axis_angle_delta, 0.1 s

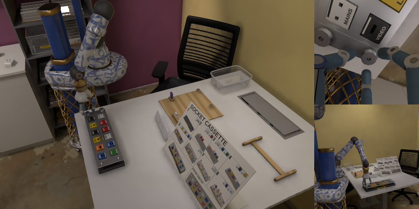R 54 -339 77, 0 0 -100, -93 -38 0, 40, tips 0 -28 147, 25 14 146, -24 13 147. Base. Camera 514 -1331 962, -5 77 -64, 100 5 -2

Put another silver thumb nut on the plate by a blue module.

position: 2.3 1.0 1.9; rotation: -0.01 0.00 1.00 6.4; gripper: 4.0; thumb: 0.0 -0.1 0.0; index: 0.0 0.0 0.0; middle: 0.0 0.0 0.0
base: 0.0 0.0 0.0
